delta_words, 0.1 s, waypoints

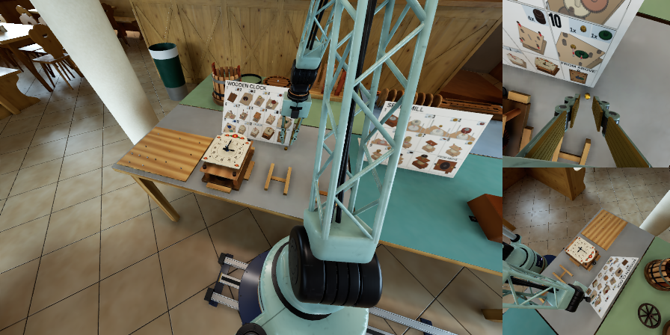R 196 604 696, -1 100 -1, 99 1 -16, 33. Base. Head -30 50. Camera 671, 0 77 64, 100 0 0

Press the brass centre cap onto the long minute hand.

R right 2 down 2 away 1 tipright 1 B500500500 E499500
